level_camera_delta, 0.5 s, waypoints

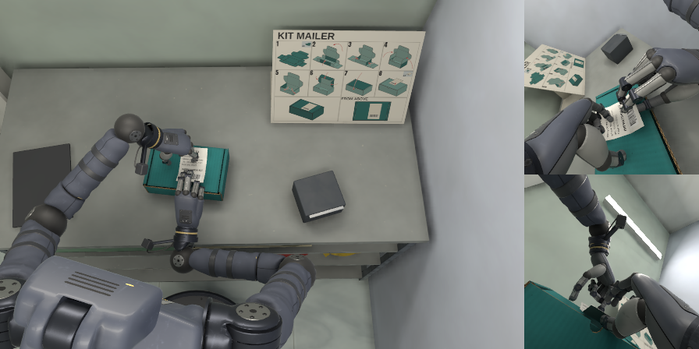R -190 1213 460, 8 34 94, 3 -94 34, 22, tips 15 26 125, 24 63 126, 6 63 125, -10 41 63, -22 39 57. L -216 1228 521, -5 100 0, -99 -5 -15, 36, tips 15 -11 124, 17 -81 125, 6 -44 75, -10 -41 66, -21 -39 60. Base. Camera 1314, 1 93 36, 100 -1 0

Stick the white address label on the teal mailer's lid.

R494490464499498499495t501506499i500499499m500499500r500500502l500500503 L498514500499499505505t500501500i497489500m500500500r500500500l500501500 B500500500
